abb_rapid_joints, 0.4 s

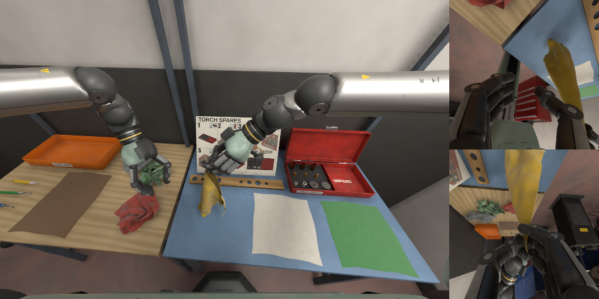R joints 118 41 -108 124 -31 24 1, 414 40 322, -10 69 -71, -99 -14 1, 0, tips 0 -9 145, 23 -1 145, 0 8 149, -23 -4 145. L joints 126 51 -122 115 -72 49 -79, 390 210 264, -40 -32 -86, 62 -79 0, 35, tips 0 27 145, 23 -25 147, 0 -25 147, -23 -25 147. Torso joints 793. Base. Head 0 45. Camera 137 0 672, 70 0 -71, 0 -100 0
T_ROB_R: MoveAbsJ [118.3,41.1,-108.3,124.3,-31.4,24.1,1.5], vmax, fine, tool0;
T_ROB_R: g_MoveTo 0.0;
T_ROB_R: Set_thumb [0.0,-9.3,145.4];
T_ROB_R: Set_index [23.0,-0.8,144.7];
T_ROB_R: Set_middle [0.0,8.1,149.2];
T_ROB_R: Set_ring [-23.0,-3.6,144.6];
T_ROB_L: MoveAbsJ [126.1,51.1,-122.4,114.8,-72.1,48.8,-79.3], vmax, fine, tool0;
T_ROB_L: g_MoveTo 34.6;
T_ROB_L: Set_thumb [0.0,27.3,145.2];
T_ROB_L: Set_index [23.0,-25.2,146.6];
T_ROB_L: Set_middle [0.0,-25.0,146.8];
T_ROB_L: Set_ring [-23.0,-25.1,146.5];
Set_torso [792.6];
Set_base [0.0,0.0,0.0];
Set_head [0.0,45.0];

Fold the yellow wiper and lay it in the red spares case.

T_ROB_R: MoveAbsJ [120.6,40.8,-107.6,124.9,-33.1,24.4,5.0], vmax, fine, tool0;
T_ROB_R: Set_thumb [0.0,1.3,139.9];
T_ROB_R: Set_index [23.0,-0.3,144.6];
T_ROB_R: Set_middle [0.0,-4.7,144.1];
T_ROB_R: Set_ring [-23.0,-3.6,144.9];
T_ROB_L: MoveAbsJ [120.7,59.4,-122.2,114.8,-65.2,47.3,-71.1], vmax, fine, tool0;
T_ROB_L: g_MoveTo 34.9;
T_ROB_L: Set_thumb [0.0,26.7,144.9];
T_ROB_L: Set_index [23.0,-25.8,147.0];
T_ROB_L: Set_middle [0.0,-25.2,146.8];
T_ROB_L: Set_ring [-23.0,-25.1,146.3];
